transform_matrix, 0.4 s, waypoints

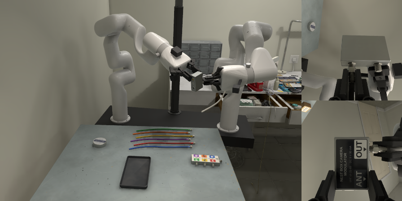R 431 101 373, 53 75 -40, -74 64 22, 44. L 400 175 336, 24 -96 -13, 22 -8 97, 8. Camera 1442 110 665, -91 -16 -38, -17 98 0
right matrix: -0.419 -0.740 0.526 0.431 -0.184 0.637 0.749 0.101 -0.889 0.217 -0.403 0.373; gripper: 0.044
left matrix: 0.945 0.224 0.239 0.400 0.261 -0.076 -0.962 0.175 -0.197 0.972 -0.130 0.336; gripper: 0.008

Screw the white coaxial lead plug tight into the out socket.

right matrix: -0.426 -0.740 0.520 0.430 -0.197 0.637 0.745 0.101 -0.883 0.214 -0.417 0.372; gripper: 0.034
left matrix: 0.878 -0.386 0.282 0.396 -0.049 -0.660 -0.750 0.168 0.476 0.644 -0.599 0.346; gripper: 0.000
